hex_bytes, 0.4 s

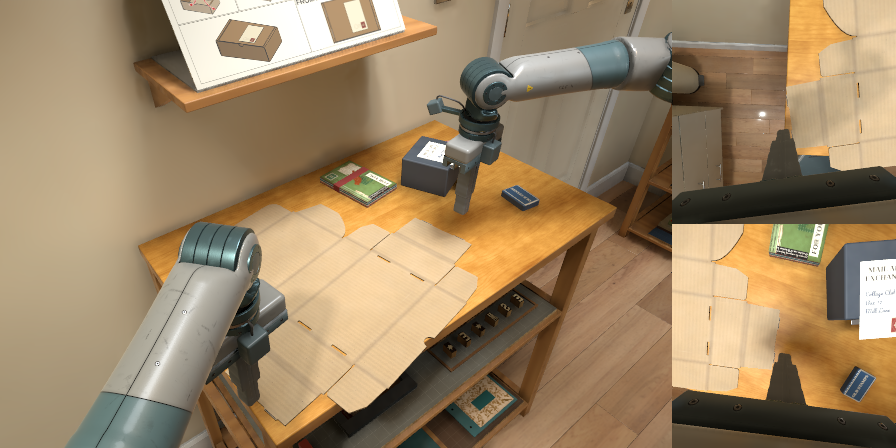R 232 604 810, -3 100 3, 67 0 74, 0. L -140 613 401, -3 100 3, 67 0 74, 0. Base. Camera 668, -2 62 78, 100 3 0

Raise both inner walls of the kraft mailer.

8327F49BC7FA7987FDFF582A80D9757FB7AA7FFFFF800800800
